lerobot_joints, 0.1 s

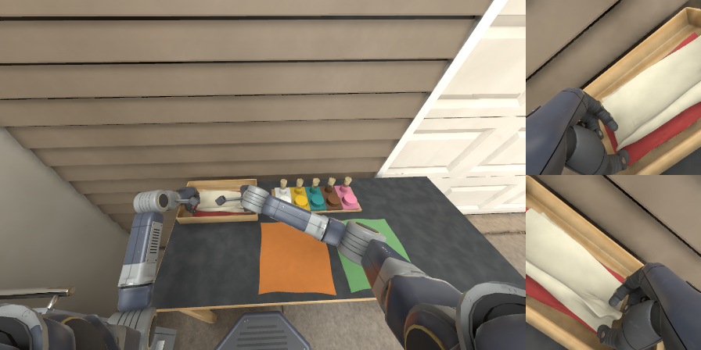R joints 9 48 -74 79 13 -69 63, 540 55 57, 4 9 -99, 99 10 5, 16, tips 15 25 125, 15 68 126, 6 43 74, -10 40 66, -21 39 60. L joints 47 22 -41 92 25 -69 -8, 540 259 56, 4 -9 -100, -99 10 -5, 16, tips 15 -25 124, 15 -68 125, 6 -43 74, -10 -40 66, -22 -39 59. Torso joints 609. Base. Camera 115 -2 671, 70 -3 -72, -4 -100 0
{"right_j1.pos": 9.1, "right_j2.pos": 47.6, "right_j3.pos": -74.5, "right_j4.pos": 79.2, "right_j5.pos": 13.1, "right_j6.pos": -68.7, "right_j7.pos": 63.3, "right_grip.pos": 16, "right_thumb_x.pos": 15.2, "right_thumb_y.pos": 25.2, "right_thumb_z.pos": 124.6, "right_index_x.pos": 15.0, "right_index_y.pos": 68.5, "right_index_z.pos": 125.7, "right_middle_x.pos": 6.2, "right_middle_y.pos": 43.4, "right_middle_z.pos": 74.0, "right_ring_x.pos": -10.1, "right_ring_y.pos": 40.1, "right_ring_z.pos": 66.3, "right_little_x.pos": -21.1, "right_little_y.pos": 38.7, "right_little_z.pos": 59.8, "left_j1.pos": 46.5, "left_j2.pos": 22.1, "left_j3.pos": -40.6, "left_j4.pos": 91.5, "left_j5.pos": 25.2, "left_j6.pos": -69.2, "left_j7.pos": -8.0, "left_grip.pos": 17, "left_thumb_x.pos": 15.2, "left_thumb_y.pos": -24.8, "left_thumb_z.pos": 123.9, "left_index_x.pos": 15.5, "left_index_y.pos": -68.4, "left_index_z.pos": 125.1, "left_middle_x.pos": 5.8, "left_middle_y.pos": -43.2, "left_middle_z.pos": 73.8, "left_ring_x.pos": -9.9, "left_ring_y.pos": -40.1, "left_ring_z.pos": 65.8, "left_little_x.pos": -21.7, "left_little_y.pos": -39.0, "left_little_z.pos": 59.3, "t1.pos": 608.7, "forward.pos": 0.0, "left.pos": 0.0, "turn_left.pos": 0.0}

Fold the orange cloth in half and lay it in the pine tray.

{"right_j1.pos": 8.3, "right_j2.pos": 49.8, "right_j3.pos": -72.2, "right_j4.pos": 80.3, "right_j5.pos": 17.5, "right_j6.pos": -72.5, "right_j7.pos": 60.9, "right_grip.pos": 17, "right_thumb_x.pos": 15.4, "right_thumb_y.pos": 24.6, "right_thumb_z.pos": 124.8, "right_index_x.pos": 15.5, "right_index_y.pos": 68.0, "right_index_z.pos": 125.8, "right_middle_x.pos": 6.1, "right_middle_y.pos": 43.6, "right_middle_z.pos": 74.0, "right_ring_x.pos": -10.1, "right_ring_y.pos": 40.1, "right_ring_z.pos": 65.4, "right_little_x.pos": -20.8, "right_little_y.pos": 38.6, "right_little_z.pos": 59.9, "left_j1.pos": 45.1, "left_j2.pos": 25.4, "left_j3.pos": -40.1, "left_j4.pos": 92.8, "left_j5.pos": 25.5, "left_j6.pos": -74.8, "left_j7.pos": -5.2, "left_grip.pos": 16, "left_thumb_x.pos": 15.3, "left_thumb_y.pos": -25.6, "left_thumb_z.pos": 124.7, "left_index_x.pos": 15.4, "left_index_y.pos": -68.5, "left_index_z.pos": 125.9, "left_middle_x.pos": 5.7, "left_middle_y.pos": -43.1, "left_middle_z.pos": 73.9, "left_ring_x.pos": -9.9, "left_ring_y.pos": -40.1, "left_ring_z.pos": 65.6, "left_little_x.pos": -21.2, "left_little_y.pos": -38.9, "left_little_z.pos": 58.5, "t1.pos": 608.7, "forward.pos": 0.0, "left.pos": 0.0, "turn_left.pos": 0.0}
